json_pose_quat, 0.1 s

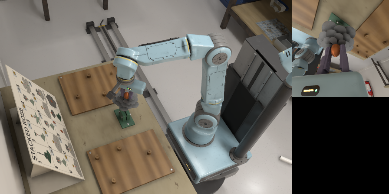R 445 -108 157, -1 1 -100, 72 -70 -1, 21. Camera 799 595 1166, -34 -52 -79, -90 41 11
{"arm": {"position": [0.445, -0.108, 0.157], "rotation": [0.005, -0.921, -0.388, 0.003], "gripper": 0.021}}

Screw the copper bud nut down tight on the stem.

{"arm": {"position": [0.441, -0.111, 0.156], "rotation": [0.004, -0.985, -0.175, 0.003], "gripper": 0.012}}
